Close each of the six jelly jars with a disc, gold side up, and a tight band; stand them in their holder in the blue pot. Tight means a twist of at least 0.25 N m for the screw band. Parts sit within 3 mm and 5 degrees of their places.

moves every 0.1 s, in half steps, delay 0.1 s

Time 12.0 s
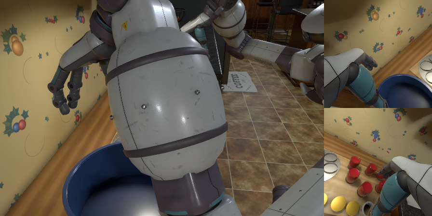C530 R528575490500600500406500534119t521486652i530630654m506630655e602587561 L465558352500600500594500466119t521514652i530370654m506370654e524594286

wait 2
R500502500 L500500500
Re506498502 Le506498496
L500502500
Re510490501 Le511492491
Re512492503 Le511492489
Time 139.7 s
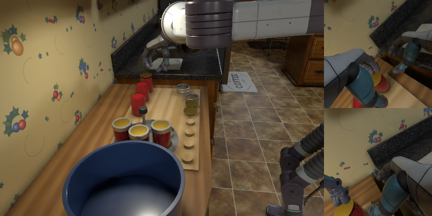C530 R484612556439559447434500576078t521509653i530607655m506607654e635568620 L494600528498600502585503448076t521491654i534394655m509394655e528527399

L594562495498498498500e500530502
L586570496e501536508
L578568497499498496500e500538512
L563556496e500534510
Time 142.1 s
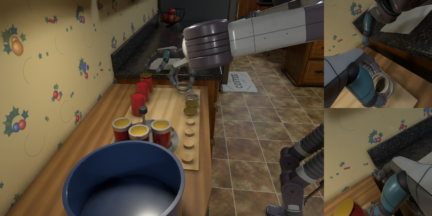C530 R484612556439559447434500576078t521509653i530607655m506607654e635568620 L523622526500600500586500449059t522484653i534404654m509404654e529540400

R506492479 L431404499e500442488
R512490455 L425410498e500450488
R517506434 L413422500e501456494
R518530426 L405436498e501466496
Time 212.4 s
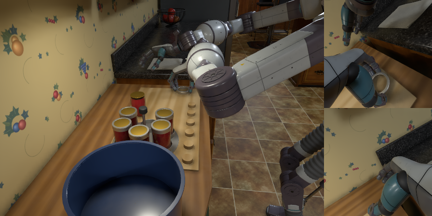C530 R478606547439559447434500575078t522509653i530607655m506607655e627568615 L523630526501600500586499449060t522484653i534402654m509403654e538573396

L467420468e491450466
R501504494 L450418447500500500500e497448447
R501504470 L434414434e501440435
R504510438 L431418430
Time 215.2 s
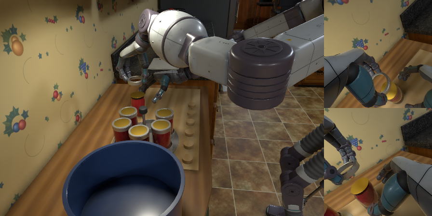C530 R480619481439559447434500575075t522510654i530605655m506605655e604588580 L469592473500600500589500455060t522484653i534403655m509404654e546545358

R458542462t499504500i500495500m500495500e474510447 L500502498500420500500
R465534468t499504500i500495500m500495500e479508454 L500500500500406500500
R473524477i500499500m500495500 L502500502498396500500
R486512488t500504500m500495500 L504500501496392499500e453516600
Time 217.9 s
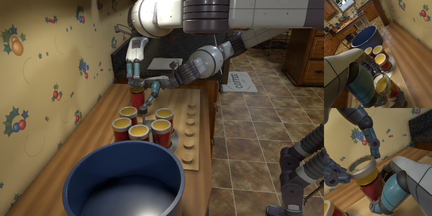C530 R471621474440560447434501575058t521518653i530596654m505597654e597588568 L470596472501600501501499600060t522484653i534403655m509404654e527520405

R502496500 L500520500e501490506
L502518500e501490504
L502514500e502488502
L502510500e502488502
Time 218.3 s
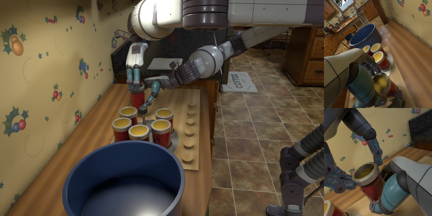C530 R471621474440560447434501575058t520518653i530596654m505597654e597588568 L470600472501600501502499600060t522484653i534403655m509404654e527518407

Le499494504
L500504500
hold
Lt502480498
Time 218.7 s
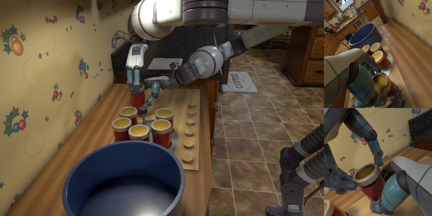C530 R471622474440560447434501575058t519518653i530596654m505597655e597588568 L470601472501600501501499600060t522484653i534404655m509404654e527516408

hold
Rt506532494i499480497 L502500500500492500500e501488508
L502496500500482500500e501476516
R502494502 L502490500500476500500
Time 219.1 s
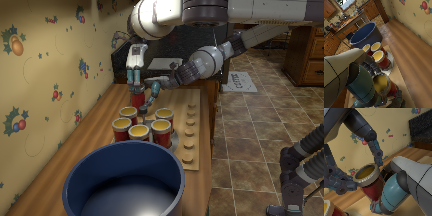C530 R471621473440560447434501575058t519518653i529596655m505597655e597588568 L470601472501600501498499600060t522484653i534404655m509404654e527515408

L502488500500476500500e501478518
L502480500500488500500e504466513
L500468500500504502500e506460503
L502466500500520500500
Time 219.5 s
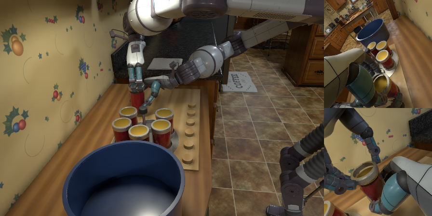C530 R471621474440560447434501575058t521518653i529596655m505596655e597588569 L470598472501600501486499599060t522484653i534404655m509404654e528510412

L500470498500530500500
L500480500500522500500
L500492498
L500500500
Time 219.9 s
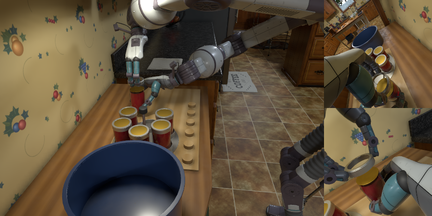C530 R471621474440560447434501575058t521518653i529596655m505596655e597588568 L470593472501600501501499600060t522484653i534404655m509404654e529505409

L500500500500500500500
L500500500
L502512498
L502526498498500502500
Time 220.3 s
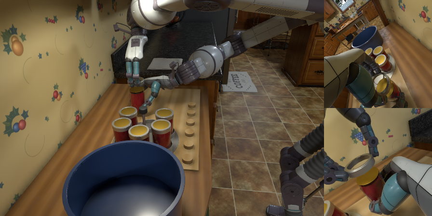C530 R471621474440560447434501575058t521518653i529596655m505596655e597588568 L470593472501600501501499600060t522484653i534404655m509404654e529505409

L502532500
L502528502
L502520500
L502516500e499502504
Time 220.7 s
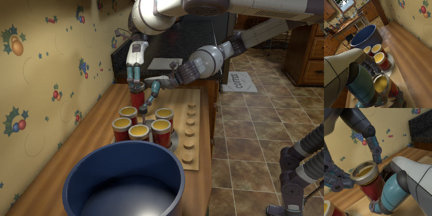C530 R471621474440560447434501575058t521518653i529596655m505596655e597588568 L470599472501600500501500600060t522484653i534404655m509404654e528508410

L500512498
L500510500
Rt503532493m502488497
hold
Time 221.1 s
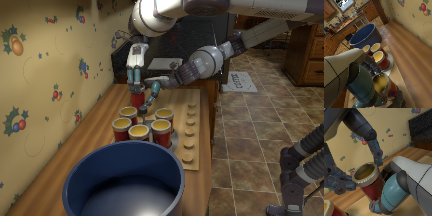C530 R471622474440560447434501575058t521518653i529597655m505596655e597588568 L470601472500600500502500600060t522484653i534404655m509404654e528508410

hold
hold
L502500498498490500500
L502496500498482500500
L502494500498476500500
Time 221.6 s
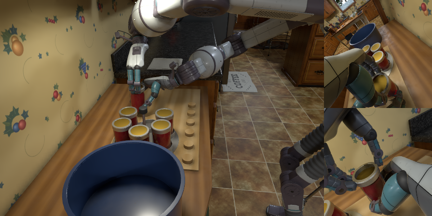C530 R471622473440560447434501575058t521518653i529597655m506596655e597588568 L470601472500600500499500600060t522484653i534404655m509404655e528509410

L502490500500478500500
L502480500
L502470500500502500500
L502466500498520500500
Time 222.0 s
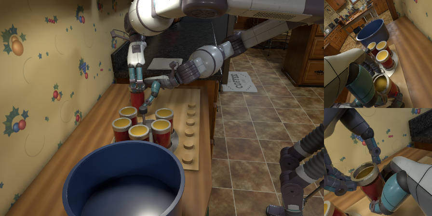C530 R471621474440560447434501575058t521518653i529597655m506596655e597588569 L470599472500600500486500599060t522484653i534404655m509404654e528509412

L500468500498530500500e506472489
L500480500500524500500e506474491
Le503488494
hold
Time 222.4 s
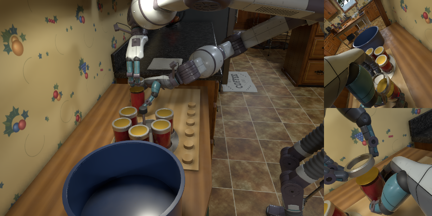C530 R471621474440560447434501575058t521518653i529597655m506596655e597588568 L470593472500600500501500600060t522484653i534404655m509404654e529504410

hold
L500512502498500500500
L499526504
L499532504498500500500
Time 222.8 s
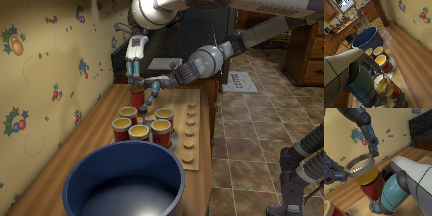C530 R471621474440560447434501575058t521518653i529597655m506596655e597588568 L470593472500600500502500600060t522484653i534404655m509404654e529505410

L500528502
L502522500
L502518498
L502512500
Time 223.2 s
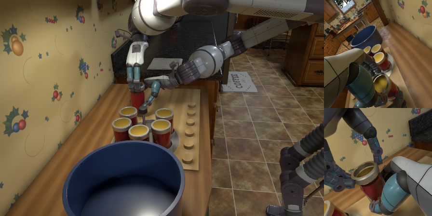C530 R471621474440560447434501575058t521518653i529597655m506596655e597588568 L470600473501600499502501600060t522484653i534404655m509404654e528508411

L502508500
L500504500
hold
hold
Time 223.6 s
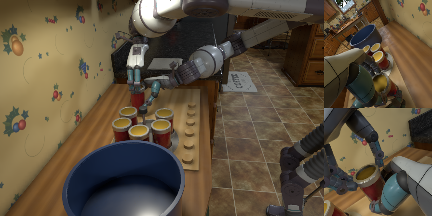C530 R471621474440560447434501575058t521518653i529597655m506596655e597588568 L470601473501600499502501600060t522484653i534404655m509404654e528509411

hold
L500502500500522500500
L500502500500548500500e507480473
L498500498500580500500
L496500497500602500500e518468428
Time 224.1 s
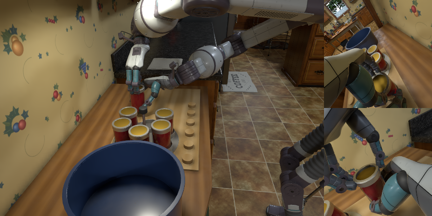C530 R471622474440560447434501576058t521518653i529597655m506597655e597588568 L470602473501600499517501599060t523484653i534404655m509404654e528508409

L496500497500612498500
L498502498502616498500e529504385
Rt502531494m500487497 L496502499502616498500
L496502499502614500500
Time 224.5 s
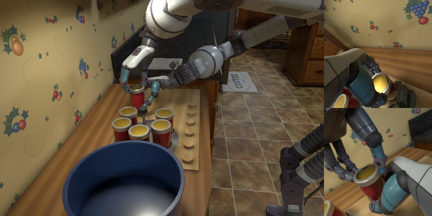C530 R471621474440560447434501576058t522518653i529597655m506597655e597588568 L469602473502600497580500560060t522484653i534404655m509404654e532504392

L496500501504610501500t500479497i499509499e539514399
Re499494504 L497500504504604501500
L499500504504592501500
L498498502504580501500
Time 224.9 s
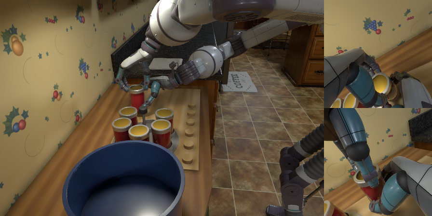C530 R471622474440560447435501576058t522518653i529597655m505596655e596588569 L469602473501600496599498487060t522484653i534404655m509404654e539506372

L500504502504572499500
L498502502504566499500e512504478
L496498501504560499500
L498498502504558499500
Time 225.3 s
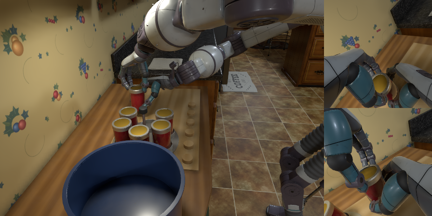C530 R471621474440560447435501576058t521518653i529597655m505597655e597588569 L469602474501600496579497439060t522484653i534404655m509404654e543507365

L499498504504556499500
L499500504504556499500
Rt501531494i501479496 L497500504502558498500
L499500504502560498500
